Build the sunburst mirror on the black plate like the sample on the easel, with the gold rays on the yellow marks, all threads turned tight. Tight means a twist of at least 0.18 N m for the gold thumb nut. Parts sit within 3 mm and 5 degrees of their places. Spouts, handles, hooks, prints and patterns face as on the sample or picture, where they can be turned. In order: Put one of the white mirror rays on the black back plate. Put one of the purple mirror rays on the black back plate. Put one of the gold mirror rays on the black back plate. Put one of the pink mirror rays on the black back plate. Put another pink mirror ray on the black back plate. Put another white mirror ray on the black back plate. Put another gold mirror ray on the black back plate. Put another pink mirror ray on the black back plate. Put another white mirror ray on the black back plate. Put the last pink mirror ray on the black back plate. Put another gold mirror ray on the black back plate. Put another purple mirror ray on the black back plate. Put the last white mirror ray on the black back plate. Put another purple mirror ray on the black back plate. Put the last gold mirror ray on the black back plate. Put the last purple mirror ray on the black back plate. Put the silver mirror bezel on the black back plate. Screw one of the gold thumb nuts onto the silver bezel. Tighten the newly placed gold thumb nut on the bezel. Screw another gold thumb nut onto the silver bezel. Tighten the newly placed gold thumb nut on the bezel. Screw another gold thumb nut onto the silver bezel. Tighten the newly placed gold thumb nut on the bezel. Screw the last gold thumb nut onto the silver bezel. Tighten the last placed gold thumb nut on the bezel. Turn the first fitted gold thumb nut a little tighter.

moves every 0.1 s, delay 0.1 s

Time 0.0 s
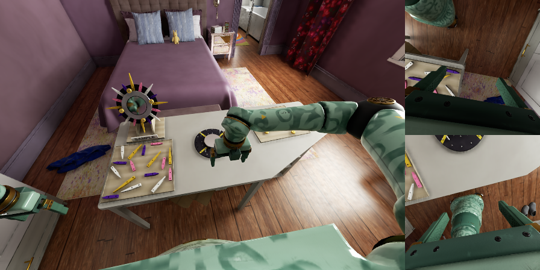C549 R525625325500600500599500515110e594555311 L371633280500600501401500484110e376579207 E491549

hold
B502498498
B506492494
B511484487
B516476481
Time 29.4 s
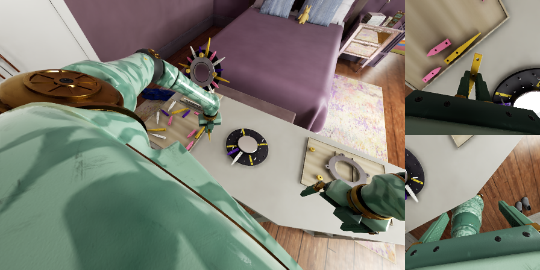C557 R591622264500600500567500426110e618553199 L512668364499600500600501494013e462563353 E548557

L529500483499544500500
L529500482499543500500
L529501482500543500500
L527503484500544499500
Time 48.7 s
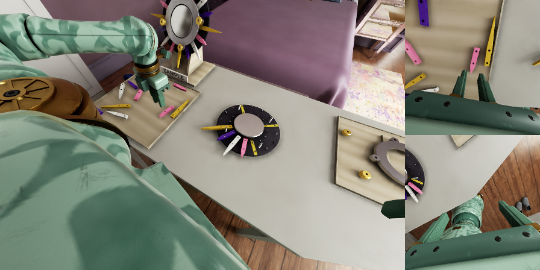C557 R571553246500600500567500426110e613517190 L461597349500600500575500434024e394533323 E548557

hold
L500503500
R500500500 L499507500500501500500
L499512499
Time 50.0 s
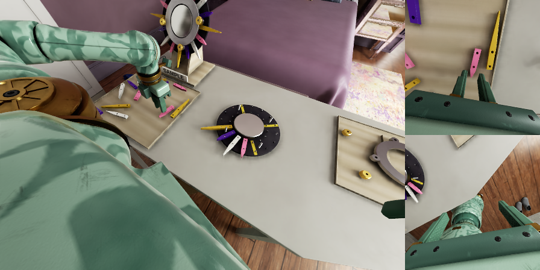C557 R571552246500600500567500426110e613517191 L460604349500600500575500433024e394534324 E548557

L502511501
L502513502
L501513501
L500511500
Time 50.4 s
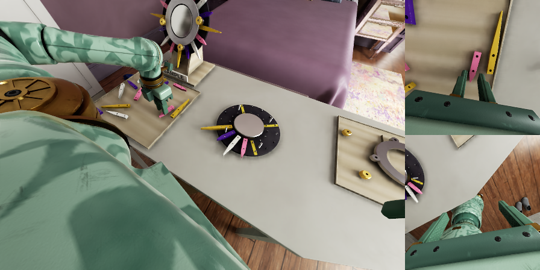C557 R571552246500600500567500426110e613517191 L461609350500600500575500434024e396534326 E548557

L500508500
L500504500
hold
L499500499
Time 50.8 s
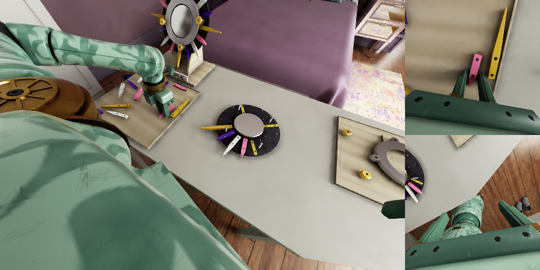C557 R571552246500600500567500426110e613517191 L461612350500600500575500434024e397534327 E548557

L499500499500500500476
L500500500
hold
hold
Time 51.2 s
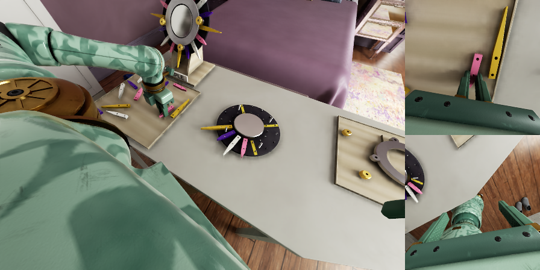C557 R571552246500600500567500426110e613517191 L461612350500600500575500434013e397534327 E548557

hold
hold
L500494500
L501486499
L506475498500505500500
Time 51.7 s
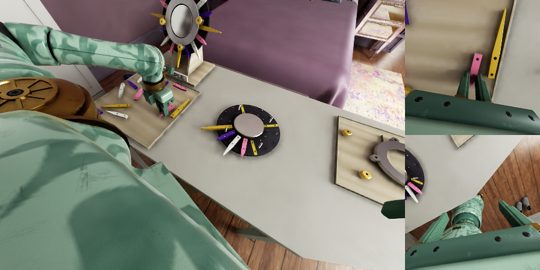C557 R571553246500600500567500426110e613517190 L462609350500600500575500434013e396534326 E548557

L513468498500511500500
L527472497499518500500
L540481495499525500500
L550490493500529500500
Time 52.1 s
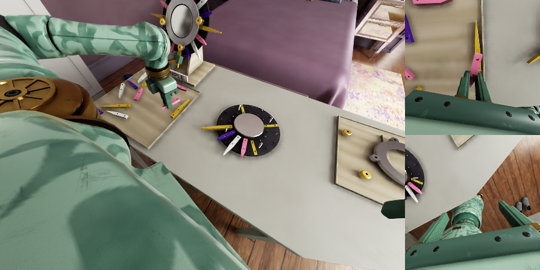C557 R571553246500600500567500426110e613517191 L473598348500600500555500417013e403535333 E548557

L556496492500529499500
L558500492500529499500
L558501492500529499500
L555503492500529499500e555507522
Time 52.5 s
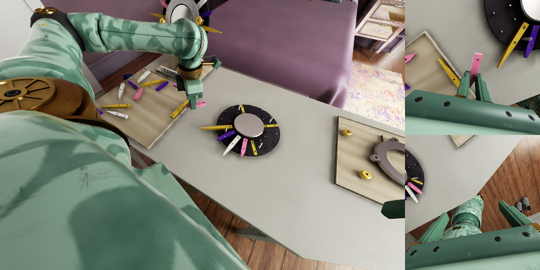C557 R571552246500600500567500426110e613517191 L497597345500600500514500401013e425539347 E548557

L550506492500529499500e552505516
L540508494500526499500
L529508496500522499500
L516506498500514499500
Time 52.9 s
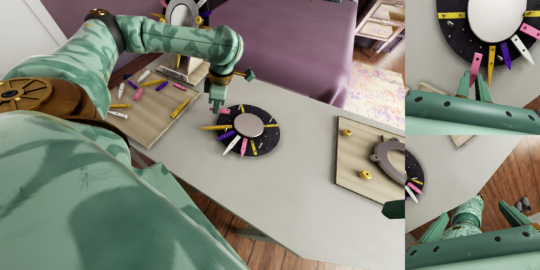C557 R571552246500600500567500426110e613517191 L515600343500600500475500403013e444542352 E548557

L506504499500507500500
L501502500
hold
hold
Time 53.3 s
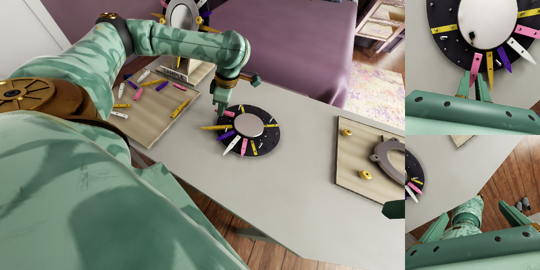C557 R571552246500600500567500426110e613517191 L517602343500600500469500405013e446543352 E548557

hold
L499503499
L499507498
L499511498500499499500
L499512498
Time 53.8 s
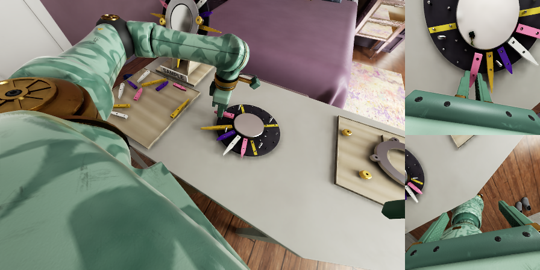C557 R571552246500600500567500426110e613517190 L517605342500600500469500405013e445544352 E548557

L499512499
L500512500
L500509500
L499506499
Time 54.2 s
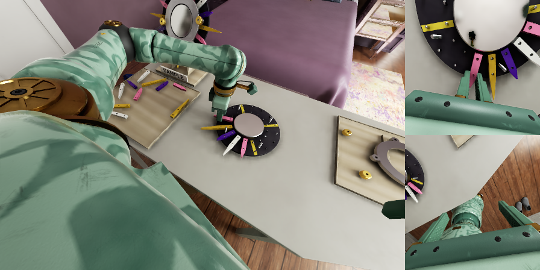C557 R571552246500600500567500426110e613517190 L517610342500600500470500405013e445547352 E548557

L500505500
L500503500
hold
L499502500500500500500
hold
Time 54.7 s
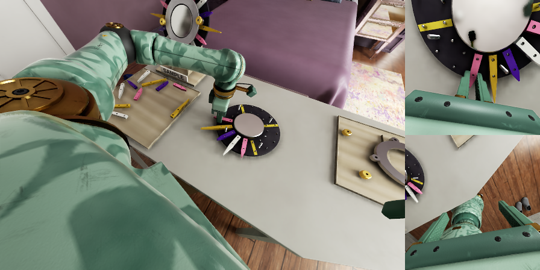C557 R571552246500600500567500426110e613517191 L517611342501600500469500405013e445547352 E548557

hold
L499502499500500500511
hold
L500501500
hold
L500498500
